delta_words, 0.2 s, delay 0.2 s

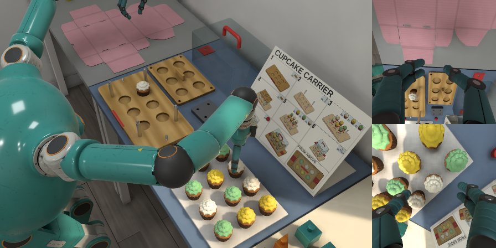R 149 939 755, 1 100 0, 23 -1 97, 94, tips 0 -56 145, 12 55 147, -12 55 147. L -224 843 1431, 0 100 0, 86 1 52, 37, tips 0 28 146, 12 -26 147, -12 -26 147. Base. Camera 1044, -1 73 69, 100 1 0

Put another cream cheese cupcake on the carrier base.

R right 2 down 31 near 2 tipaway 0 close 26t500514500i500488500m500488500 L right 0t500500500i500500500m500500500
